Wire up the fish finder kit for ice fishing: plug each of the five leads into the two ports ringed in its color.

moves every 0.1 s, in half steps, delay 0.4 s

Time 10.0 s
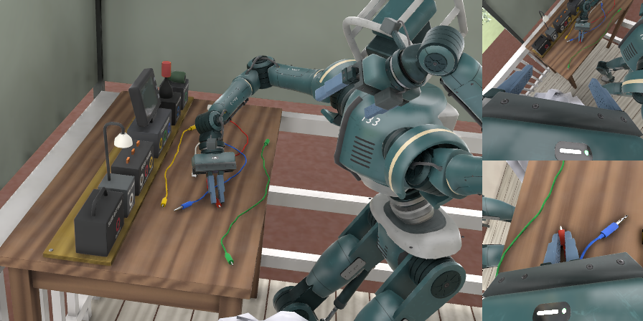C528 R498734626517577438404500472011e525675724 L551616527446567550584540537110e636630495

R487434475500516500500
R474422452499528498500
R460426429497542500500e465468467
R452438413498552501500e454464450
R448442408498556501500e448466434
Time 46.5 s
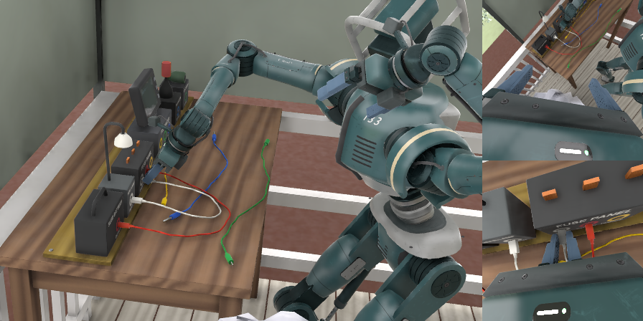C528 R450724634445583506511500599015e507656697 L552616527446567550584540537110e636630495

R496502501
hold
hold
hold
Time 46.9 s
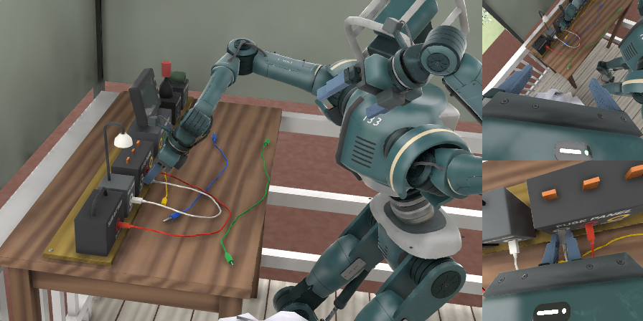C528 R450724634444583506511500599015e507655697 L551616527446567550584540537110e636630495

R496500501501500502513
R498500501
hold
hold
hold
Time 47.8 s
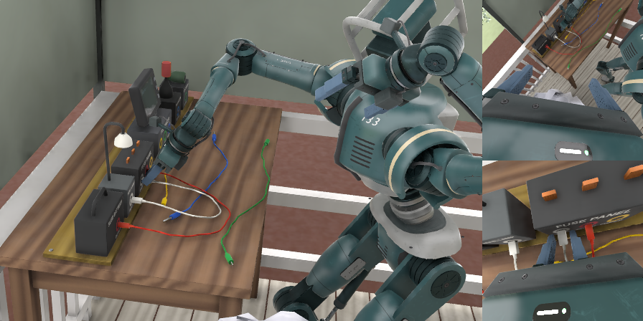C528 R450725634443582507512500599028e507655697 L551616527446567550584540537110e636630495

R533468502500504500500
R551456525498516501500
R563456555498530501500
R559470586501544502500
R549490607501552502500e528494547
R545500615501558502500
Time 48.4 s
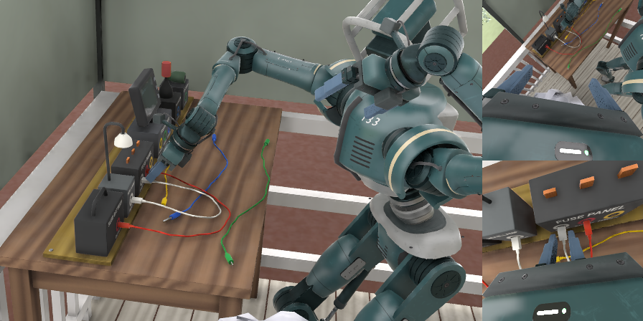C528 R455720635443582508514500599022e509653700 L551616527446567550584540537110e636630495

R545500618503560503500
R546502617504558502500
R545502615503558500500
R545502615503560500500e542508548
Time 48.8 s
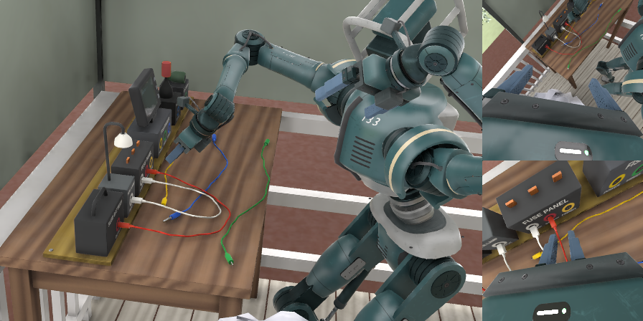C528 R467714654447581527546501589022e515651712 L551616527446567551584540537110e636630495

R547502614504560502500
R548502616504558502500
R547506614503558500500
R544512608503556500500
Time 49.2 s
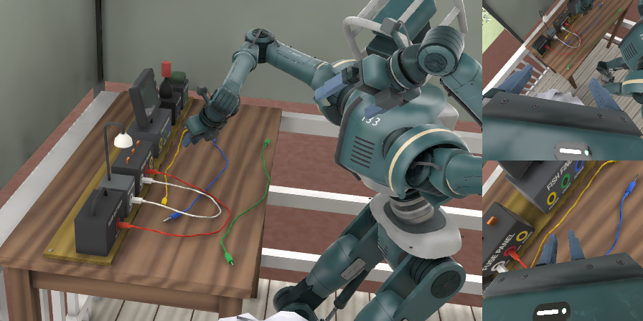C528 R477714680463579548579500561022e524654723 L551616527446567551584540537110e636630495

R541518598504552499500
R527530565503534500500
R512538531503516500500
R503526510
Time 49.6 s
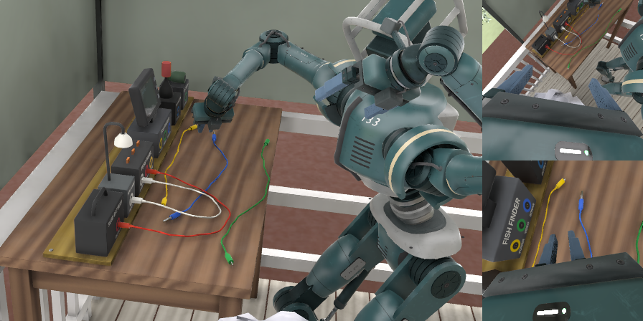C528 R487715704487578561598500521022e536659734 L551616527446567551584540537110e636630495

R501508502500502500500
hold
hold
R497506513500498500500
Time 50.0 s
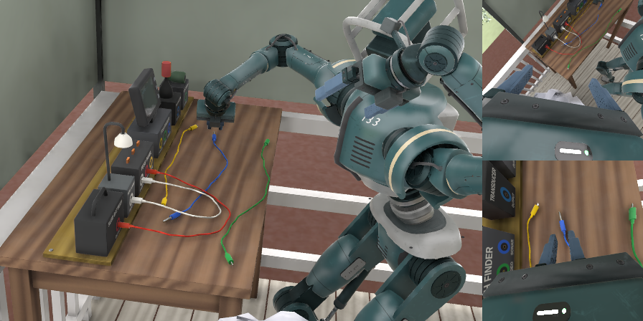C528 R492722717501576565600500499022e540661736 L551616527446567550584540537110e636630495

R496514527500496500500
R498526538500494500500
R497536541500492500500
R497540531
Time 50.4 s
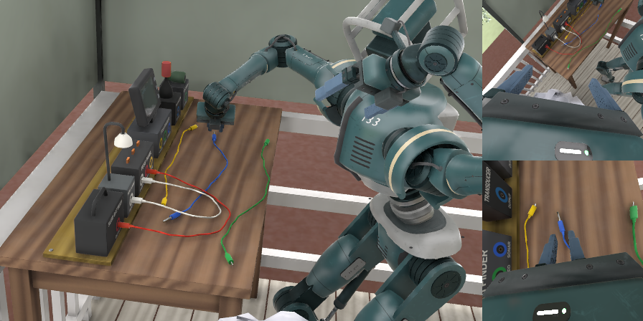C528 R492722717501577564600500499022e541662737 L551616527446567550584540537110e636630495

R500538516500498500500
R499530506
R500522500
R499512498
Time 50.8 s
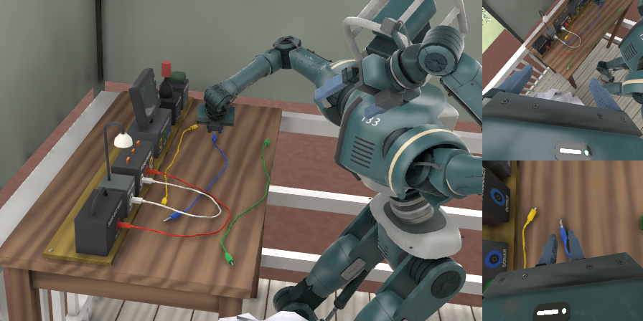C528 R492728725498577564600500503022e545664739 L551616527446567550584540537110e636630495

hold
hold
R502502499497500500478
R500500497
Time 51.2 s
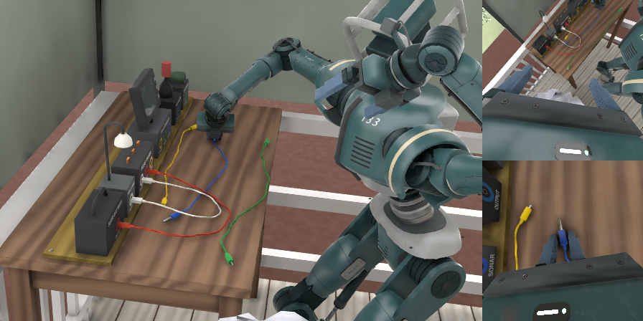C528 R491734726498576565600500503022e544664739 L551616527446567550584540537110e636630495

R500498497
hold
hold
hold
hold
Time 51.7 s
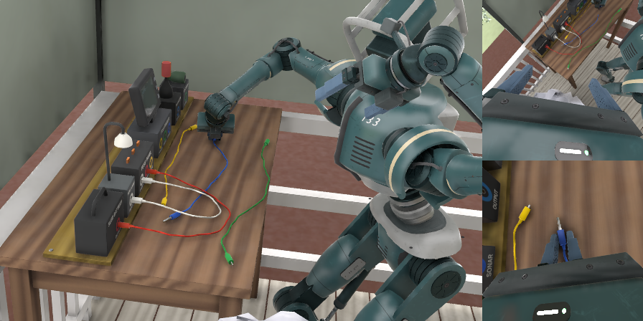C528 R492734726498577564600500504012e544664739 L551616527446567550584540537110e636630495

hold
R500480500
R501456504500498500500
R502434524500490500500
R502422547503482500500
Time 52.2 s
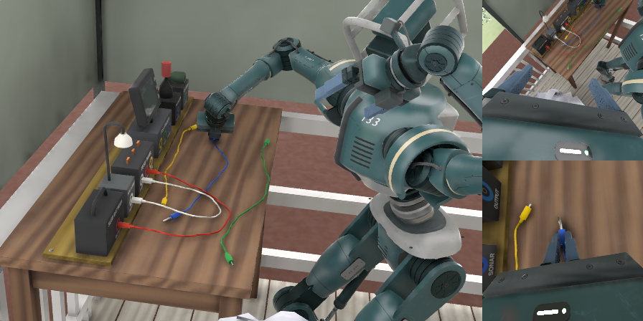C528 R491734726498577564600500503011e544664739 L551616527446567550584540537110e636630495

R503426573503474500500
R502434591503466500500e601538523
R503438598501464502500
R503440598503462503500
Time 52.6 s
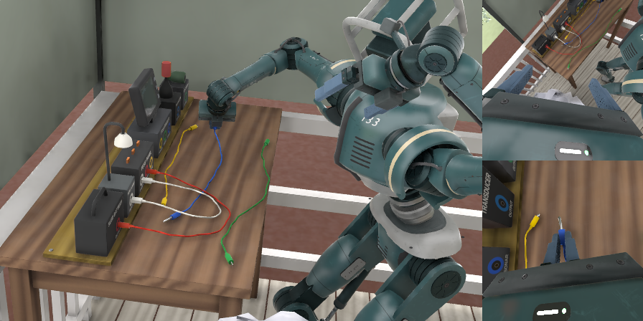C528 R492720731493577564599500511011e553665743 L551616527446567550584540537110e636630495

R503440598506462501500
R503440598506462501500
R504440597504462502500e549526494
R505442594505462503500e536522494
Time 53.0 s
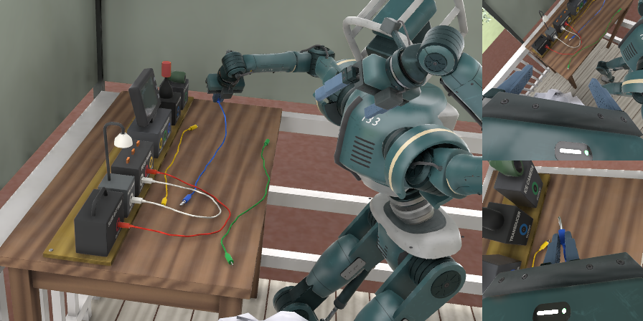C528 R492706752476576560593501536011e575673746 L551616527446567550584540537110e636630495

R500452580504456502500e525514495
R494470556503450500500e517512496
R488506507503448500500e519512495
R482540458502448499500e525518493
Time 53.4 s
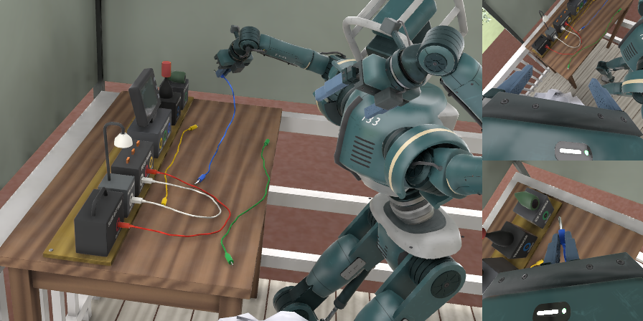C528 R493693774459574552579501561011e586678745 L551616527446567551584540537110e636630495

R479562424500452497500e524520491
R477574408499458496500e518514493
R475578407499462496500e509512495
R475580412497464497500e500510497
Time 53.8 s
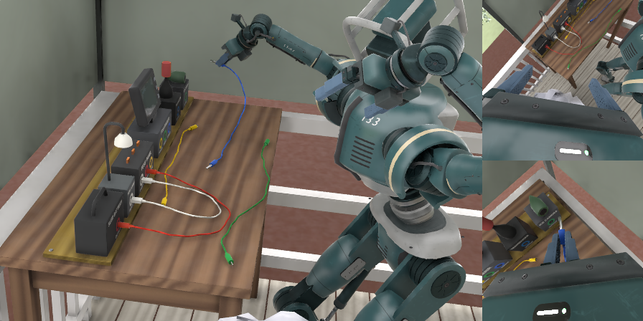C528 R491693776442574534550500586011e591681744 L551616527446567550584540537110e636630495

R466580427497470497500e488502502
R457578444497476497500e471496506
R459560472499486498500
R467538494
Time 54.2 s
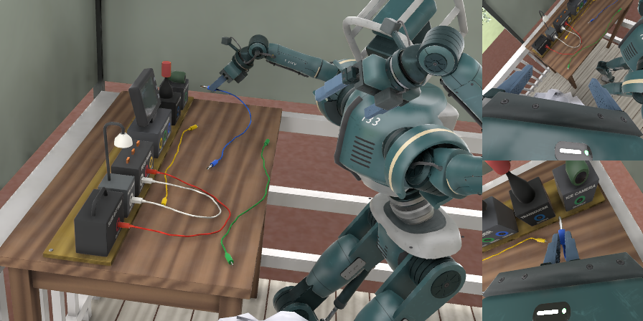C528 R485710757437576515523500597011e593684743 L551616527446567550584540537110e636630495

R480518501
hold
R501500502
hold
